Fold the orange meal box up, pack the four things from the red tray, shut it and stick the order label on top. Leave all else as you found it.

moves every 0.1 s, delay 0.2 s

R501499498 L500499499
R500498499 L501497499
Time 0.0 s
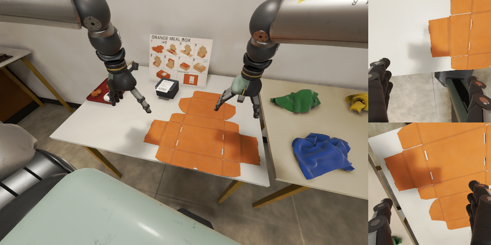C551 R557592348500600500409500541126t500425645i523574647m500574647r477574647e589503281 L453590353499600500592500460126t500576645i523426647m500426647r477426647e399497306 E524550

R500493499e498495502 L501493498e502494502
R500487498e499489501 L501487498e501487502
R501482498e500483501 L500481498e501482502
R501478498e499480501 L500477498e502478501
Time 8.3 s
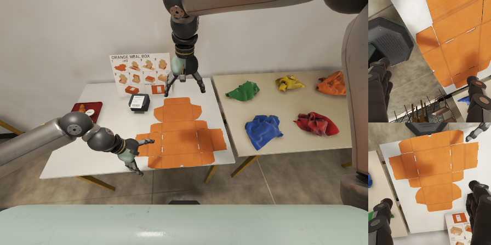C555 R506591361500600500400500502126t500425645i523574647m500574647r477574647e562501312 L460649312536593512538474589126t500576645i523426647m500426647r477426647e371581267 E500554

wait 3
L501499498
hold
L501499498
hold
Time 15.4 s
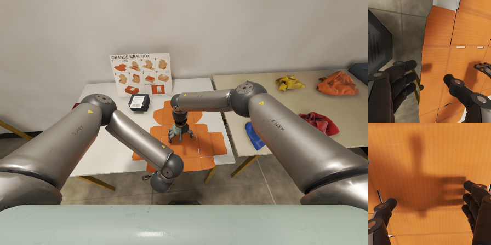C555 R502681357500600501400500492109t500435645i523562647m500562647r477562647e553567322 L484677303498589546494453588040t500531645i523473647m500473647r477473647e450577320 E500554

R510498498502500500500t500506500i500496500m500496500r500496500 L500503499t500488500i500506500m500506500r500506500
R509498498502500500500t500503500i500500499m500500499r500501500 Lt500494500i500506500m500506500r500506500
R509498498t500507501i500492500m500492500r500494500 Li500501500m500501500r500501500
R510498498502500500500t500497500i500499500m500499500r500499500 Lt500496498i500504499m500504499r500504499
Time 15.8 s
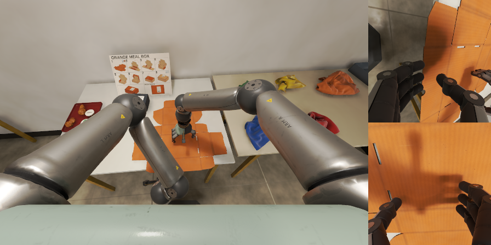C555 R506681357500600504400500493096t500442645i523556647m500556647r477555647e558566322 L483680304497585553495447585018t500518645i523483647m500483647r477483647e464575319 E500554

R511499498t500500499i500498500m500498500r500498499 Lt500498500i500502500m500502500r500502500
R508505498501501500500t500500499i500499500m500499500r500499500 Lt500497499i500502499m500502499r500502499
R505510498t500515500i500491500m500491500r500492500 Lt500494498i500503499m500503499r500503499
R502508498t500501500i500499500m500499500r500501500 Lt500500501i500500499m500500499r500500499
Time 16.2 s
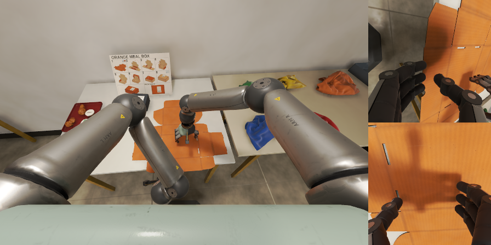C555 R510682357500600506400500494092t500443645i523553647m500553647r477552646e562566323 L483680303497585553495447585012t500516645i523486647m500486647r477486647e464575319 E500554

Rt500500499i500502500m500502500r500502500 L499499499t500501501i500499501m500499501r500499501
Rt500496499i500504500 Li500499501m500499501r500499501
hold
Rt500499500m500501500
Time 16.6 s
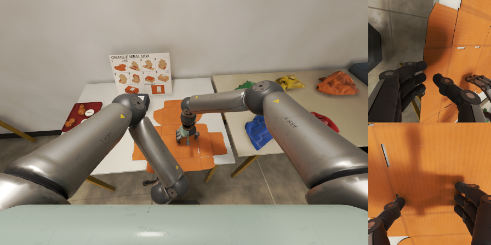C555 R511684356500600506400500494087t500447645i523552647m500551647r477552647e563567322 L483680303497585552495447585011t500515645i523486646m500486646r477486646e464575319 E500554

hold
R499499499
hold
R499500499
hold
R500499499
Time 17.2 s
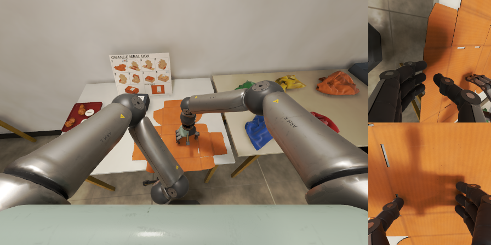C555 R511684356500600506400500494090t500445645i523552647m500553647r477553647e562568322 L483680303497585552495447585012t500515645i523486647m500486647r477486647e464575319 E500554

hold
R500500500
R500503499
R500506499
R500506499
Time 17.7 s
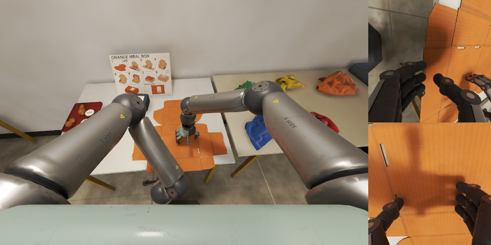C555 R511684357500600506400500494090t500445645i523552647m500553647r477553647e562568322 L483680303497585552495447585012t500515645i523486647m500486647r477486647e464575319 E500554

R500506499501500500500
R501508499
R501511499i500502501
R501513499
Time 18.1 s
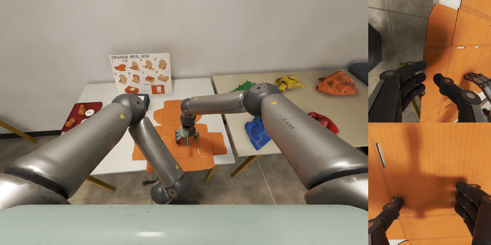C555 R510686357499600506400499494090t500445645i523552646m500553647r477553647e562569322 L483680304497585553495447585012t500515645i523486647m500486647r477486647e464575319 E500554

R501515499
R501516499
Ri500503502
Rt500502501
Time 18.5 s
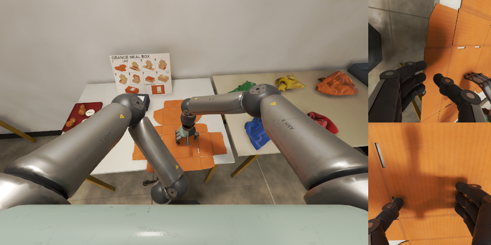C554 R510686358499600506400499494091t500444644i523551645m500553647r477553647e561570323 L483680304497585553495447585012t500515645i523486647m500486647r477486647e463575320 E500554

Ri500504503
Ri500505503
Rm500501500
R502517499t500503501 L500504501t500503500i500497500m500497500r500497500
Ri500506502 L500512502t500506500i500494500m500494500r500494500
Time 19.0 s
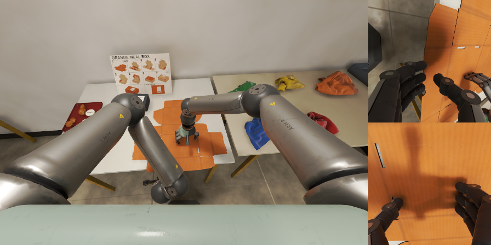C554 R510686358498600505400499494091t500444644i523551646m500553647r477553647e561570323 L483680305497585553495447585012t500515645i523486647m500486647r477486647e463575321 E500554

L499519503t500509500i500491500m500491500r500491500
Ri500506502 L500522504
Rt500503502i500507502 L500518508e486509498
L499509513e477503502
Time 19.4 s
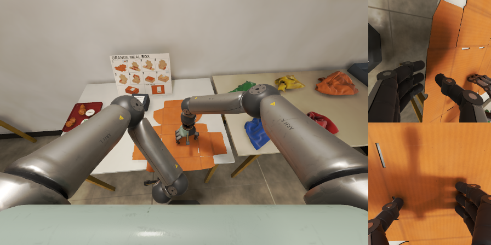C554 R510686358498600505400498494091t500445645i523552646m500553647r477553647e561570323 L483684305497585553495447585021t500520645i523481647m500481647r477481647e461578320 E500554

L498499515e474498503
Ri500507501 L498492513e474498502
Rt500502501 L499487510e476498501
Ri500508501 L499483509e481495502
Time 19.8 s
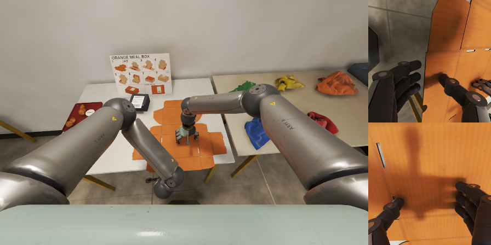C554 R510686358498600505400499494090t500445645i523552647m500553647r477553647e561570323 L483689310496585553495447585030t500525645i523477647m500477647r477477647e453580321 E500554

R501517499t500502500 L498479511498500500500e482485506
L496475517494500499500m500502499r500502499e476467509
Ri500508501 L494472526490500499500i500503499e457459509
R500517498i500508501 L492474535485500499500m500504499r500504499e440461502
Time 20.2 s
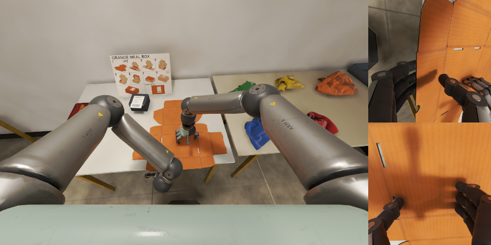C554 R510686358498600505400499494090t500446645i523552647m500553647r477553647e561570323 L482681314497586550495450586033t500525645i523474647m500474647r477474647e442573323 E500554

L492480542482500498500i500504499r500505499
L494488548483501498500i500504499m500505499r500505499
L496500545487501498500i500504499m500505499r500506499
Rt500500501i500507500 L497509541491500499500i500504499m500505499
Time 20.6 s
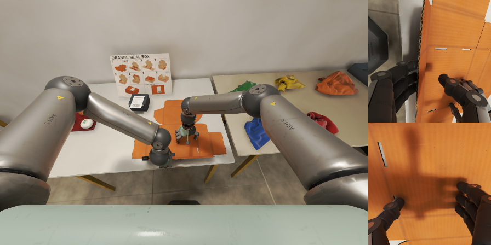C554 R511686359498600505400499495089t500446645i523554647m500553647r477553647e562570323 L480672328498595530494470595032t500525645i523475647m500475647r477474647e422559323 E500554

L497515533494500500500i500504499m500505499r500506499
L498517524i500504499
L498515515
Ri500507501 L499510510r500505499
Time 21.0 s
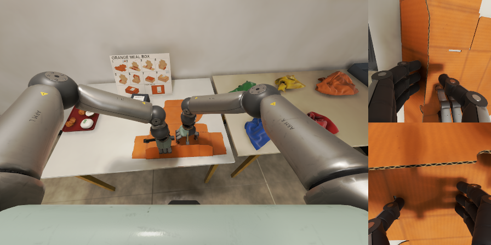C555 R510686359498600505400499495089t500446645i523554647m500553647r477553647e561570323 L479675341499598518494482598031t500525645i523477646m500477647r477476647e421559323 E500554

Rt500499500i500506501 L499505506502499500500
R501518497 L499498498503499500500r500506499
R501519496 L500490488504499500500
L501482475504499500500i500503500m500505499e496489500
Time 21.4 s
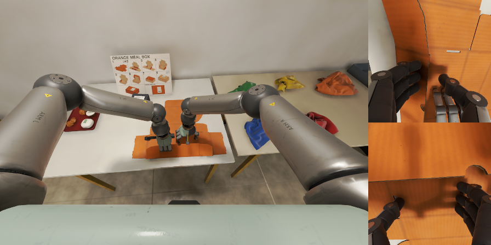C554 R511686360499600506400499495089t500446645i523553646m500553647r477553647e561570324 L479677344499599516495484599031t500525645i523477646m500476646r477476647e422561324 E500554

R502518496 L500476469503498499500i500500501m500503500
R502517497 L497471474501496497500i500498501m500501500
L491470487498491493500m500498501r500501500
L483476505495483487500i500498500m500497501r500498501
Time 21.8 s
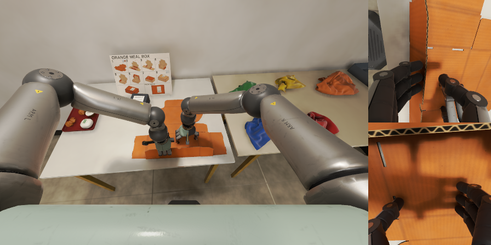C555 R510686358498600505400499495090t500446645i523553646m500553647r477553647e561570323 L479668333500598521492479598027t500525645i523479646m500480646r477480646e416554322 E500554

L475486520492476483500r500496501
L472498532491473482500m500498500
Rt500499501 L470506539491472482500e462508472
L471509541491471482500
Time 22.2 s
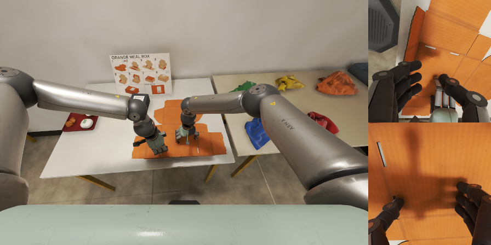C555 R510686359498600505400499495090t500446645i523553646m500553647r477553647e561570323 L473659334512598516467489594029t500525645i523477647m500478647r477480646e400552314 E500554

L470508541491471482500
Ri500507501 L470508540490471482500
L473510538490472483500
L478513535488472484500
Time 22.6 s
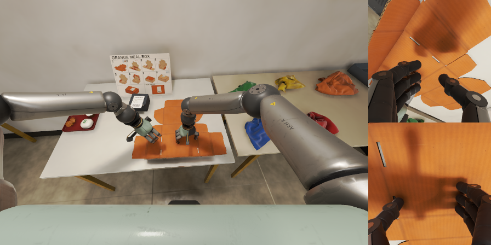C555 R511686358498600505400499495090t500445645i523553646m500553647r477553647e561570323 L461662351532594512431514571030t500525645i523477647m500477647r477478647e387556303 E500554

L482517531486472484500
Ri500508501 L486521528484473485500
L491524523485478487500
L496524516489484491500
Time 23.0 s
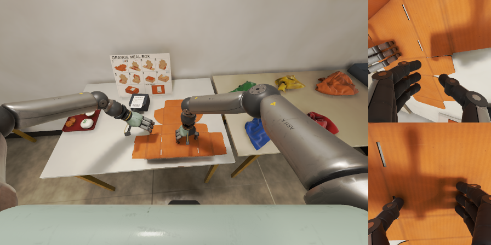C555 R511686358499600505400499495090t500445645i523553646m500553647r477553647e562570323 L450669368551585513416547526030t500525645i523477647m500477647r477477647e388568301 E500554

L499522509494491495500
L500520504498496498500
L501515501
L501508500
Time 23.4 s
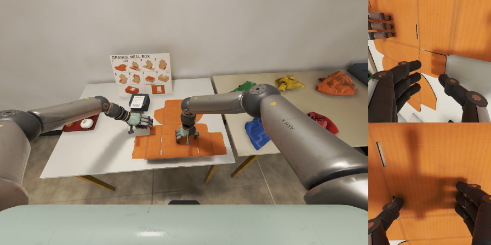C555 R511686358499600505400499495090t500445645i523553646m500553647r477553647e562570323 L449677374559580512419559502030t500525645i523477647m500477647r477477647e393575303 E500554

Ri500509501
hold
Rt500500501
hold
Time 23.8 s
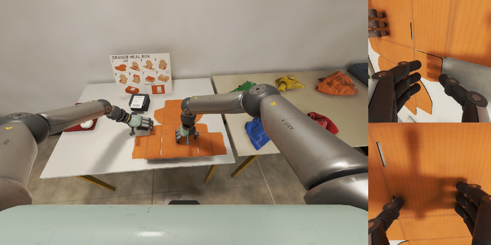C555 R511686358498600505400499495090t500445645i523553646m500553647r477553647e562570323 L449681374559580512419559501030t500525645i523477647m500477647r477477647e395577304 E500554

hold
L501501501
L501501502
Rt500500499
Rt500500499i500509501
Rt500500499
Rt500500501
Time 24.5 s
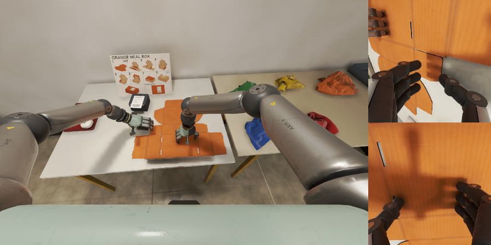C555 R511686358498600505400499495090t500445645i523553646m500553647r477553647e562570323 L449681374559580512419559501030t500525645i523477647m500477647r477477647e395577304 E500554

L498500502500501501500
L497501504
L497501505499502500500
L498502503
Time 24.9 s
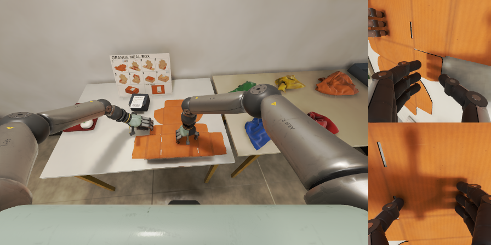C555 R511686358498600505400498495090t500446645i523553647m500553647r477553647e562570323 L448681375558581512419558502030t500525645i523477647m500477647r477477647e396577305 E500554

Ri500509500 L500504501
Rt500499501 L500505499500500501500
L500504500
L500504500
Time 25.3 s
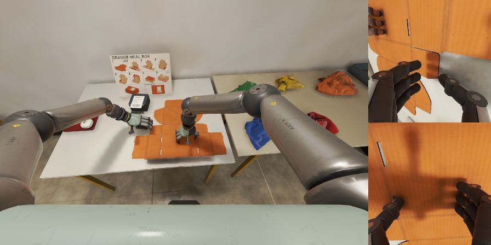C555 R511686358498600505400498495090t500446645i523553647m500553647r477553647e562570323 L447682376559580510419559503030t500525645i523477647m500477647r477477647e398578306 E500554

L501504500
L501504501
L501504501
L501500500
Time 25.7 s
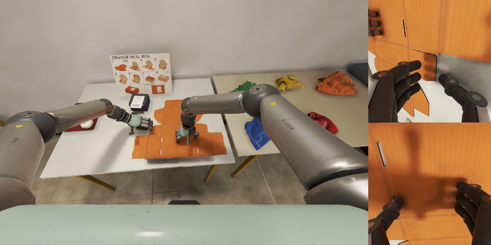C555 R511686358499600505400499495090t500445645i523553646m500553647r477553647e562570323 L447684375558581511419558503030t500525645i523477647m500477647r477477647e399578306 E500554

L501499500
hold
hold
hold
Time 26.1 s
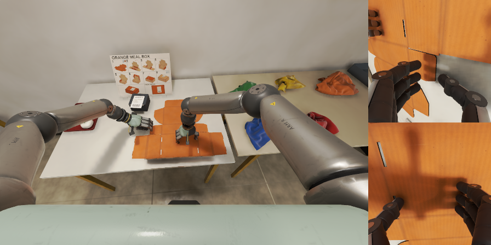C555 R511686358499600505400499495090t500446645i523553646m500553647r477553647e561570323 L447684376558581511419558503029t500524645i523477647m500477647r477477647e399579306 E500554

Rt500499500
hold
L502500500t500502500
L504500500500499499500
L506500501
L507500501500500500500
L507500501
Ri500509501 L507500501
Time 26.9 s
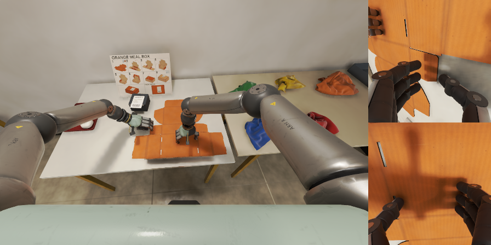C555 R511686358498600505400499495090t500445645i523553646m500553647r477553647e562570323 L449684376559580511419559502030t500525645i523477647m500477647r477477647e399579306 E500554

L507501501t500500501
Rt500498501 L507501500t500499500
L506500500
L501500500
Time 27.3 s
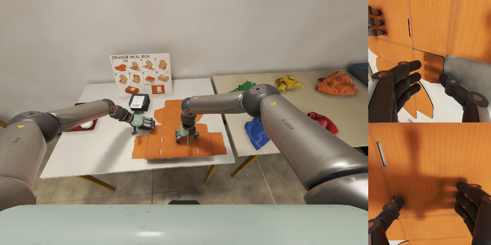C555 R511686358498600505400499495090t500445645i523553646m500553647r477553647e562570323 L451684376558580511419558502030t500525645i523477647m500477647r477477647e400579306 E500554

Lt500499500
hold
Rt500499500
Ri500510500
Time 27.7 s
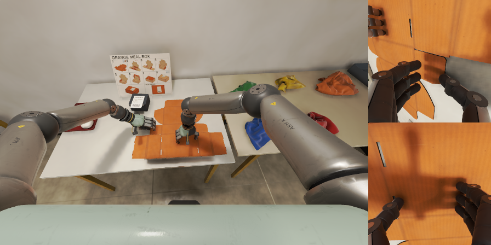C555 R511686358498600505400499495090t500445645i523553647m500553647r477553647e562570323 L452684376558581511419558502030t500525645i523477647m500477647r477477647e400579306 E500554

hold
Ri500510500
L503501500
L506501501
L508500501
L508498501
Ri500510501 L508496501
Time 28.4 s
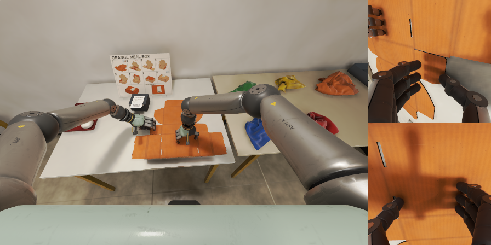C555 R511686359498600505400499495090t500445645i523553646m500553647r477553647e562570323 L452684376558581511419558502032t500526645i523477647m500477647r477477647e400579307 E500554

L507493501t500496500
Ri500511501 L507490501t500494499
L507488501t500492499
L508487501t500490498
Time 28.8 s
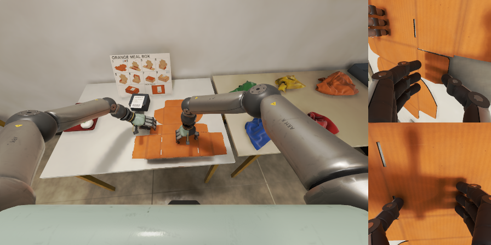C555 R511686358498600505400499495090t500445645i523553647m500553647r477553647e562570323 L453681376557581511418558502035t500530646i523477647m500477647r477477647e399577306 E500554

Ri500511500 L510487501t500489498
L511487501t500489498
Rt500500501 L513488501t500488497
L515489501t500488497
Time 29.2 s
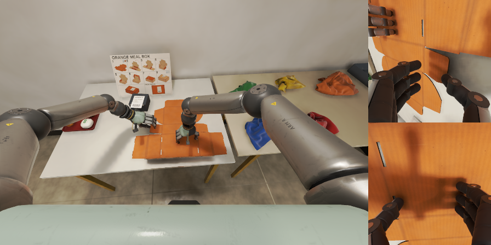C555 R511686358498600505400498495090t500445645i523553647m500553647r477553647e562570323 L455675376557581511418557502034t500529646i523477647m500477647r477477647e397575306 E500554

L516491501t500488497
Ri500511500 L516493501t500489498
L517495501
Ri500511500 L514498500t500496500
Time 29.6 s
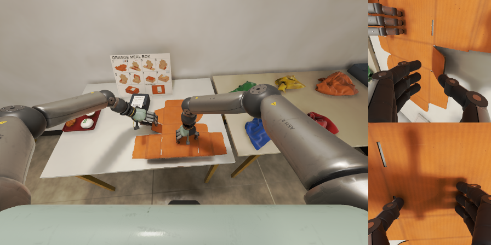C554 R511686359498600505400499495090t500445645i523553647m500553647r477553647e562570323 L457671377557581511418557502027t500522644i523477647m500477647r477477647e396573306 E500554

L508501500t500501502
Lt500505503
Rt500498500 Lt500509503
Lt500511504
